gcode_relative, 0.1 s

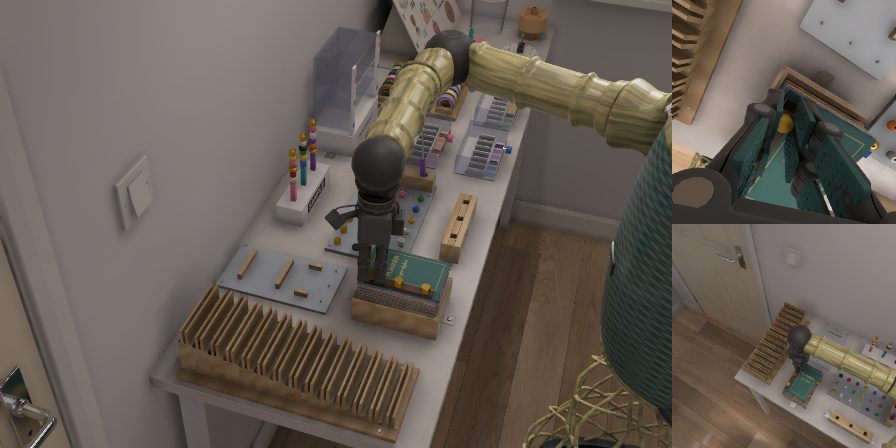R 596 23 123, 0 0 -100, 14 -99 0, 13. Base. Camera 425 1061 1091, 17 -75 -64, -97 -23 1

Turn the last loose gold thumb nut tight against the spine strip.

G91 G1 X0.0 Y0.0 Z0.0 A0.0 B0.2 C-11.1 S0.0
